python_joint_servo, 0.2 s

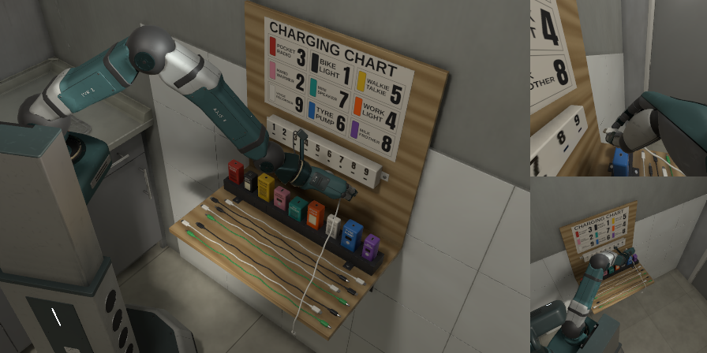R joints 85 49 94 -23 55, 156 -716 1072, 53 -47 -70, -59 -80 9, 0, tips 18 36 124, 17 58 125, 6 45 62. Torso joints 784. Base. Camera -820 -698 1989, 73 15 -67, 19 -98 0
arm.servo_j([1.488, 0.862, 1.643, -0.407, 0.961])
arm.gripper.move(0.000)
arm.move_thumb(0.018, 0.036, 0.124)
arm.move_index(0.017, 0.058, 0.125)
arm.move_middle(0.006, 0.045, 0.062)
torso.move(0.784)
base.move(0.000, 0.000, 0.000)

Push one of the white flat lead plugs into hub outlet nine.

arm.servo_j([1.463, 0.902, 1.590, -0.400, 1.122])
arm.move_thumb(0.020, 0.053, 0.118)
arm.move_index(0.019, 0.043, 0.119)
